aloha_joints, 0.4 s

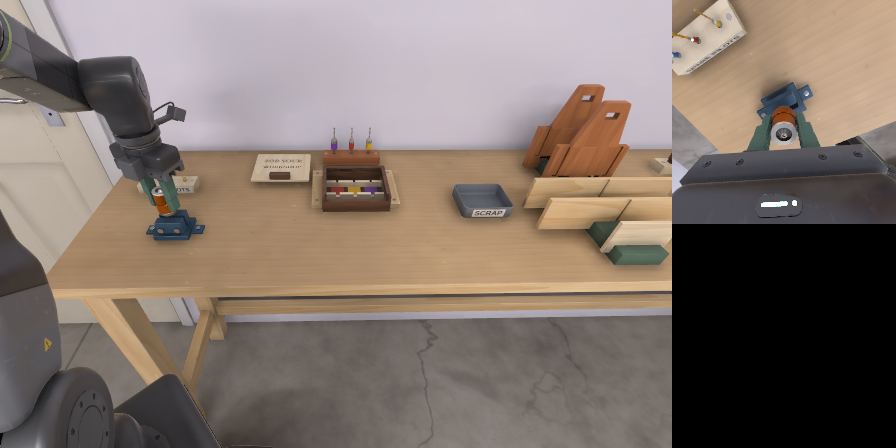R joints 27 30 94 0 55 -143, 425 -260 939, 0 0 -100, -90 -43 0, 34. Torso joints 433. Base. Camera -192 -136 1362, 54 -51 -67, -68 -73 1
[0.474, 0.532, 1.646, 0.001, 0.963, -2.491, 0.31, 0.433, 0.000, 0.000, 0.000]

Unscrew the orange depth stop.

[0.475, 0.530, 1.649, 0.001, 0.959, -2.964, 0.40, 0.433, 0.000, 0.000, 0.000]
